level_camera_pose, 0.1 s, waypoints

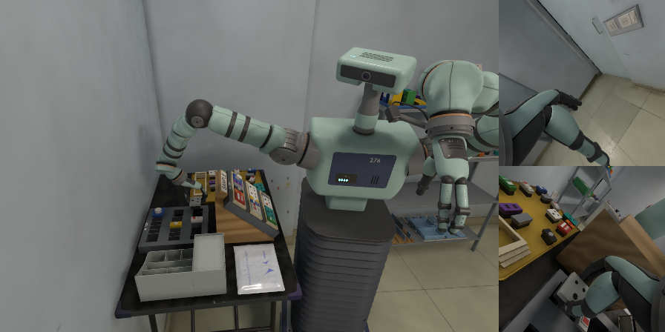R -216 692 994, -1 100 1, 99 1 11, 39, tips 13 12 104, 17 64 105, 3 64 105. L 301 281 388, 0 100 0, 12 0 99, 81, tips 13 10 103, 18 -89 104, 3 -90 105. Base. Camera 783, 0 47 88, 100 -1 0
R446673498499600501599501511039t500500500i500500500m500500500 L575570347500600500512500599081t500500500i500500500m500500500 B500500500

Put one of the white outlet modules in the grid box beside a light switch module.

R448674493500600500599500511025t502522496i500486497m500491498
